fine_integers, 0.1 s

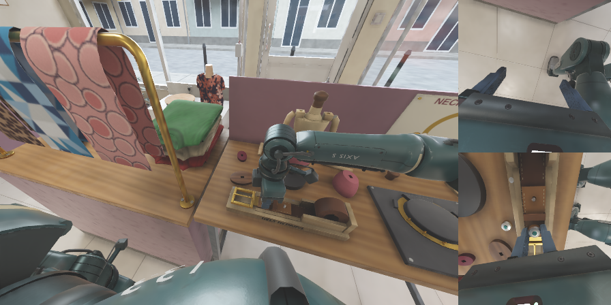R 379 -16 825, 0 -1 -100, -98 -19 0, 24. L 105 340 608, -1 0 -100, -1 -100 0, 110. Base. Camera 111 22 1222, 73 19 -65, 26 -97 0
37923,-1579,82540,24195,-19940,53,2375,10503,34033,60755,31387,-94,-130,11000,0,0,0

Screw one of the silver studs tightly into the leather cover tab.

37899,-1580,82546,24476,-19592,55,0,10483,34035,60737,31386,-94,-136,11000,1,-3,-1
